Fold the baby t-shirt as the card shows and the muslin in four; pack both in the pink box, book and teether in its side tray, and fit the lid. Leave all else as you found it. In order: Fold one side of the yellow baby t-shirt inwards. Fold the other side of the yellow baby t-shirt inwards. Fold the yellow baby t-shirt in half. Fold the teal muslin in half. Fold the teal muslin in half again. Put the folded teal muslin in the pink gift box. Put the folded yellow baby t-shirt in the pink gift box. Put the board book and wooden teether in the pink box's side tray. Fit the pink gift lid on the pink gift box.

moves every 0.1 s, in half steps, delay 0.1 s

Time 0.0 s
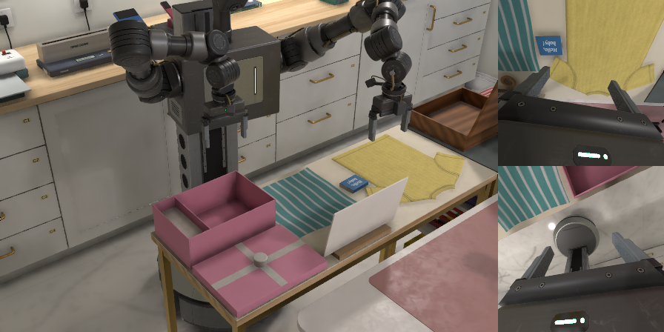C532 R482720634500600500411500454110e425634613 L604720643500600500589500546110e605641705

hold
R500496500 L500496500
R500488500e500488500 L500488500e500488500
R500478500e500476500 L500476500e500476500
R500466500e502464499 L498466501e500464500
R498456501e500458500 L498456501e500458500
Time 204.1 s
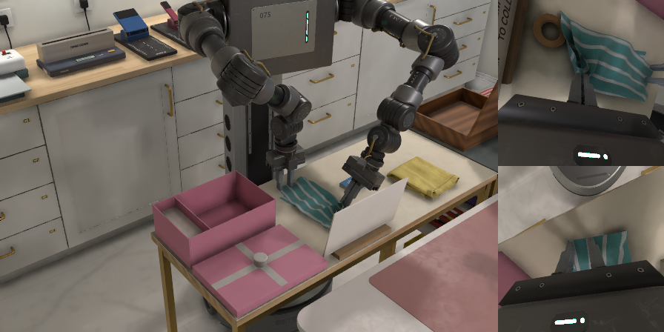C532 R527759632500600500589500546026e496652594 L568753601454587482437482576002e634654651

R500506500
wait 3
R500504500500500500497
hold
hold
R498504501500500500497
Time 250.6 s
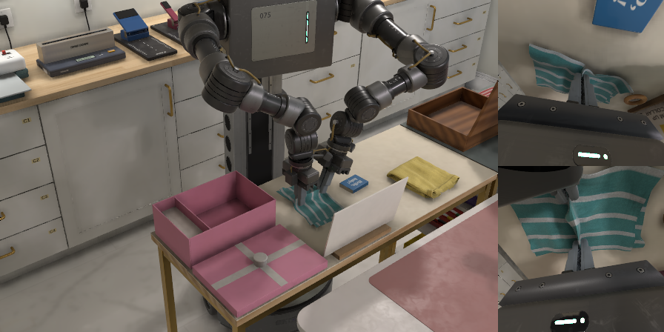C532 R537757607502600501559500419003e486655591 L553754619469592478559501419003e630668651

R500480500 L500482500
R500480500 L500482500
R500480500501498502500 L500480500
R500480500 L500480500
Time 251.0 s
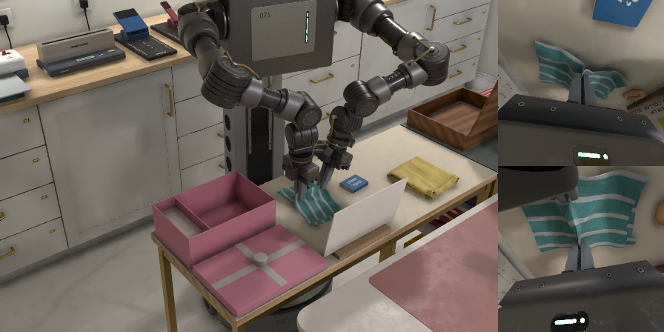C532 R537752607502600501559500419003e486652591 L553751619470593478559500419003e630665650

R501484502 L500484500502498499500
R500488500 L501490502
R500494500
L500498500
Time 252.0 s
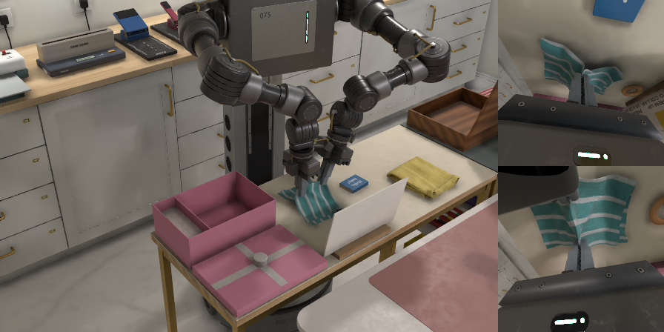C532 R537749607502600502559500419003e485650590 L553747619470593478559500419003e630663650

R500478500 L498478501
R500472500 L500474500
R501468502 L502470499
R501464502500502500500 L503464500500502500500
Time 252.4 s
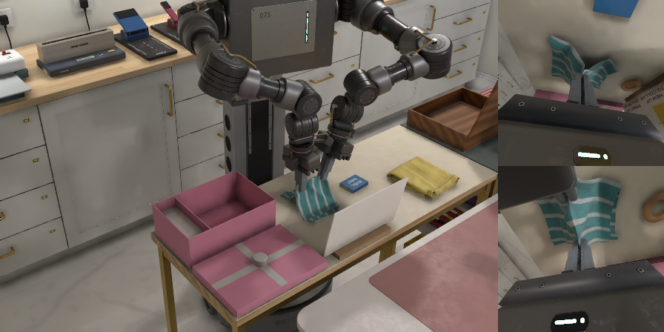C532 R537744607503600502559500419003e484647590 L553742619470593478559500419003e631660650

R500462500 L503460500
R500458500500502500500e498462501 L503458500500504500500
R501454502500504500500 L502456499
R503454503500504500500 L503454500500504500500
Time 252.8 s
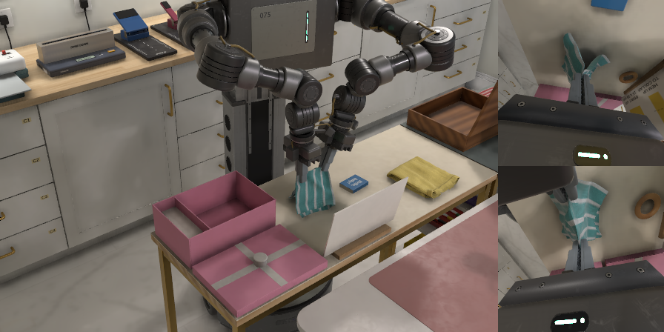C532 R537736607503600502558500418003e483641590 L553734619469593478558500418003e632654649

R503456503501506502500 L506454500500506500500e504458502
R504454502500508500500 L507454499500508500500
R505454506500512500500 L510454497500512500500
R507452508500516500500 L513454497500516500500
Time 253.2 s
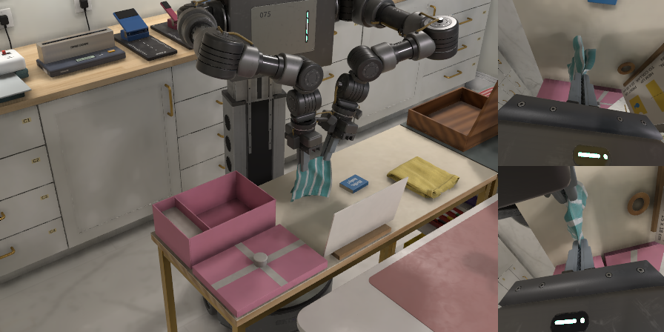C532 R538726608503600502554500416003e483634590 L555725619468593479554500416003e633646650

R509452511501520502500 L516452497500520500500
R512452511500524500500e512454514 L519452497500524500500
R513456512500526500500e514446517 L521454497500526500500
R513458512500528500500e513456515 L521458497500528500500
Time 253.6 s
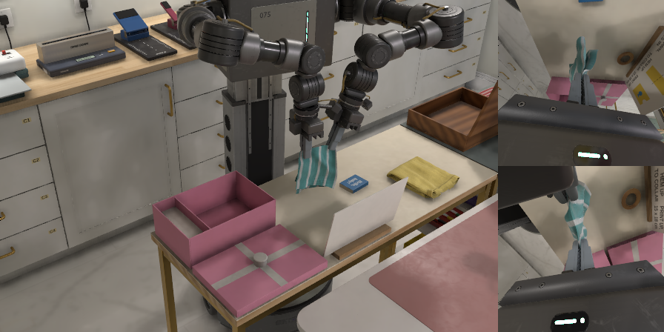C532 R540717610503600501541500409003e484627592 L558715618466593484541500409003e636639652

R515460514501528502500e513468512 L523458496500530500500
R517464514500530500500 L522464495502530499500
R519468513500530500500 L523468493502530499500
R520472514500530500500 L523472493500530500500
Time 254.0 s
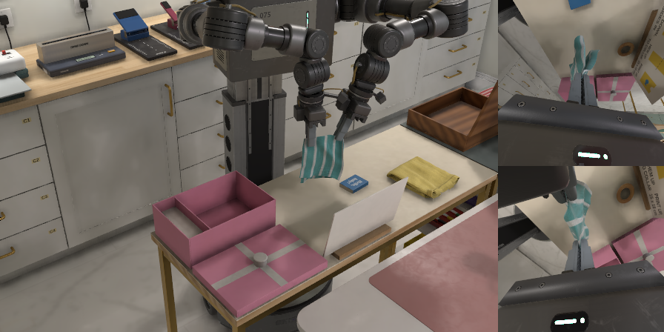C532 R543709613503600501521500402003e486619594 L562707617464593492521500402003e639633655

R523472515500532500500e523472517 L526474493500532500500
R524476516500534500500e524464522 L529476494500532500500
R526478515500534500500e525470520 L528478492500532500500
R526482515500530500500e524484516 L523482493500532500500
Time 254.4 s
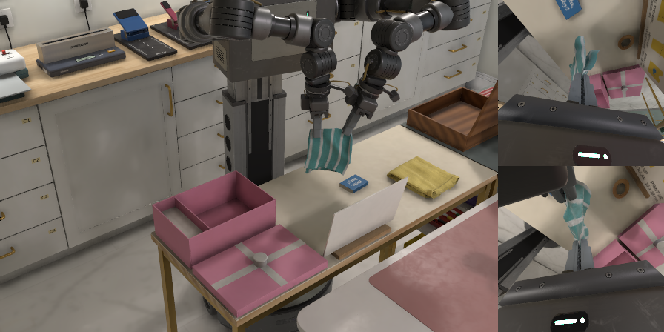C532 R548704615503600500499500400003e490614598 L568702616462593500499500400003e639628656

R525484513502528499500 L522486492499530498500
R522490510502526499500 L519490494499526498500
R519490510500522500500 L517490496500522500500
R516494510500518500500 L513494497500518500500
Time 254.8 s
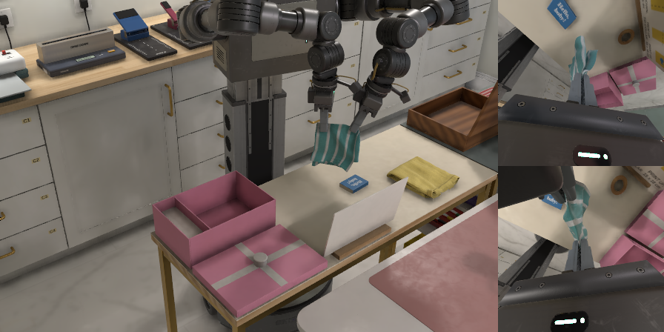C532 R553701618503600500479501402003e495612600 L572699614463593507479499402003e638624656

R514494507500514500500 L510496497500514500500
R508498503500508500500
L502498499
hold
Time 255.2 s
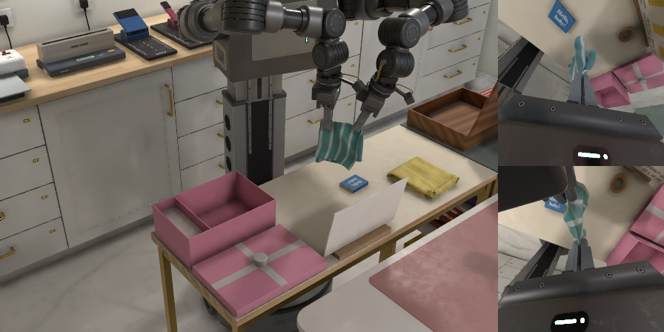C532 R555700619503600499471500404003e497612601 L574699614464593510471499404003e636623656

hold
hold
hold
B501500497
